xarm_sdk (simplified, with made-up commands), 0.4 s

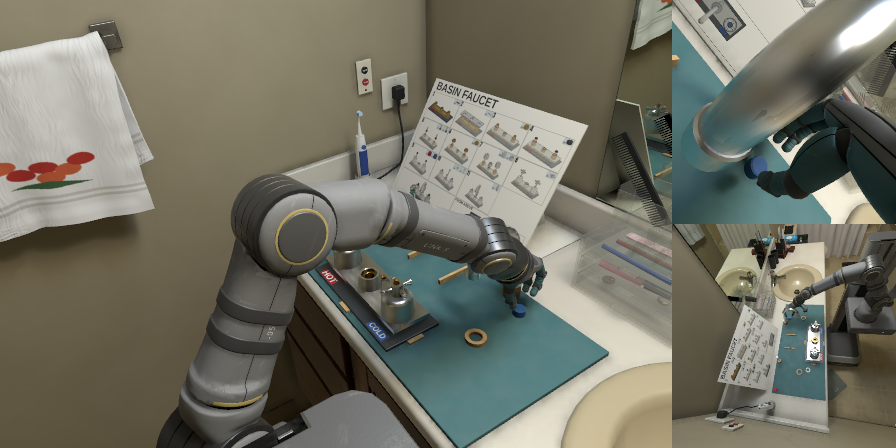R 123 -532 50, 1 -9 -100, 16 -98 9, 32, tips 12 17 104, 20 61 105, 5 62 105. Base. Camera -302 -14 630, 77 -35 -54, -47 -87 -11
arm.set_servo_cartesian([122.8, -531.9, 49.7, 174.6, 0.1, 9.4])
arm.set_gripper_position(339)
arm.move_thumb(12.5, 16.7, 104.1)
arm.move_index(20.0, 61.4, 105.1)
arm.move_middle(5.3, 61.6, 105.1)
base.move(0.0, 0.0, 0.0)

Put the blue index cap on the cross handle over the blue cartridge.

arm.set_servo_cartesian([123.3, -531.6, 22.6, 175.1, 0.3, 9.5])
arm.set_gripper_position(347)
arm.move_thumb(12.6, 15.7, 104.2)
arm.move_index(19.6, 61.4, 105.2)
arm.move_middle(5.3, 61.8, 105.2)
base.move(-0.1, -0.1, 0.0)
